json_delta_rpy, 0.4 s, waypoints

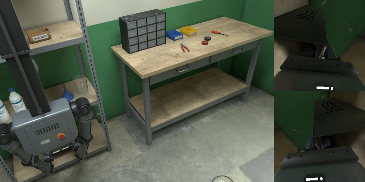R 437 -109 202, 97 24 -2, -2 0 -100, 19. L 434 111 203, 97 -22 0, 1 0 100, 36. Base. Camera -1199 -103 1781, 75 -34 -57, -45 -89 -7

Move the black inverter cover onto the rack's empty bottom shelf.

{"right": {"position": {"x": -0.2, "y": 1.0, "z": 0.0}, "rotation": {"roll": 0.2, "pitch": 0.1, "yaw": -0.2}, "grip": 0.53}, "left": {"position": {"x": 0.6, "y": 1.4, "z": 1.0}, "rotation": {"roll": 0.1, "pitch": 0.2, "yaw": -0.2}, "grip": 0.53}, "base": {"forward": -0.1, "left": 0.1, "turn_left": 0.0}}
